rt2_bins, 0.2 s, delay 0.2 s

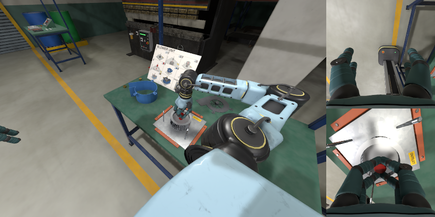R 294 -435 86, 0 1 -100, -43 -90 0, 0, tips 19 -4 130, 19 5 130, -19 3 129, -19 -6 130. L 543 173 266, 0 0 -100, 0 -100 0, 112, tips 19 66 131, 19 -66 131, -19 -66 131, -19 66 131. Base. Head -49 46. Camera 106 -62 551, 46 -52 -72, -75 -66 0

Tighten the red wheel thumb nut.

0 128 128 128 126 127 37 255 128 128 128 128 128 128 128 128 128 128 128 128 128 128 128 128 128 128 0 128 128 128 128 128 128 128 128 128 128 128 128 128 128 128 128 128
